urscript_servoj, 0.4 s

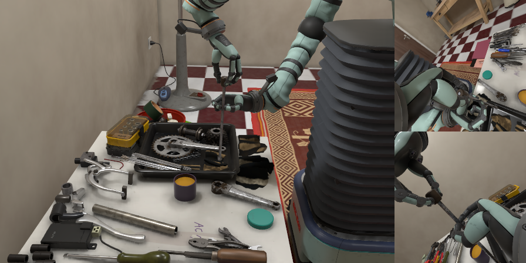R joints 33 11 -60 64 57 45 35, 488 75 584, 37 93 0, 93 -37 0, 0, tips 15 30 90, 16 45 92, 6 38 53. L joints 93 23 -91 69 143 -122 -104, 483 68 661, 6 2 -100, 84 -53 4, 12, tips 13 -26 104, 17 -50 105, 3 -52 105. Torso joints 117. Camera 483 937 969, 7 -88 -46, -100 -8 0
servoj([0.5691, 0.1888, -1.0426, 1.1129, 0.9992, 0.7777, 0.6187]) # right
rq_move(255) # right
set_thumb([0.015, 0.030, 0.090]) # right
set_index([0.016, 0.045, 0.092]) # right
set_middle([0.006, 0.038, 0.053]) # right
servoj([1.6228, 0.4092, -1.5818, 1.2072, 2.5035, -2.1281, -1.8185]) # left
rq_move(216) # left
set_thumb([0.013, -0.026, 0.104]) # left
set_index([0.017, -0.050, 0.105]) # left
set_middle([0.003, -0.052, 0.105]) # left
set_torso([0.117])

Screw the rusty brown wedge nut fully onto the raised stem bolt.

servoj([0.5675, 0.1906, -1.0398, 1.1196, 1.0021, 0.7739, 0.6146]) # right
set_thumb([0.017, 0.039, 0.086]) # right
set_index([0.018, 0.037, 0.087]) # right
servoj([1.6375, 0.3813, -1.6037, 1.2498, 2.4486, -2.2109, -1.9281]) # left
rq_move(255) # left
set_thumb([0.015, -0.042, 0.099]) # left
set_index([0.017, -0.040, 0.102]) # left
set_middle([0.004, -0.045, 0.102]) # left
